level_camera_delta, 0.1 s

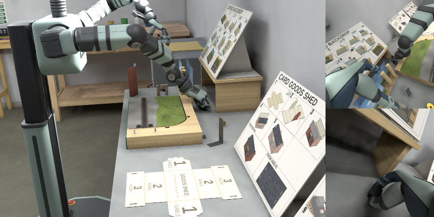R 154 576 1532, 26 94 24, 81 -8 -58, 25, tips 13 17 104, 20 55 105, 5 55 105, -9 35 48. L -41 323 1749, -11 95 -29, -93 0 37, 81, tips 13 10 103, 20 -89 104, 5 -89 105, -8 -33 60. Base. Camera 590, -2 35 94, 100 5 0

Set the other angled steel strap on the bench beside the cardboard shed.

R500499500500500500485t500513497i500494499m500496498r500501499 L501502500501500500500t500500500i500504501m500502500r500500496 B500500500
